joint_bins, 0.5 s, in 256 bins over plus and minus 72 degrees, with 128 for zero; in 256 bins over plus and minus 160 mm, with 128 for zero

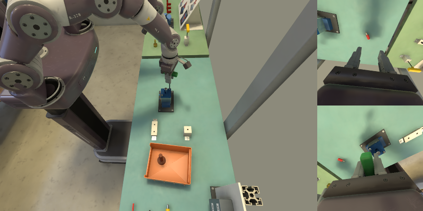R joints -28 49 26 67 -1 39 -129, 482 38 1026, 0 -1 -100, -38 -92 1, 24. L joints 10 29 34 96 0 10 -11, 463 258 1048, 18 3 -98, 1 100 3, 50. Torso joints 904. Base. Camera 479 -482 1602, -7 53 -85, 100 4 -6

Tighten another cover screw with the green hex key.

128 129 128 127 128 127 74 0 128 128 128 128 128 128 128 136 128 128 128 128
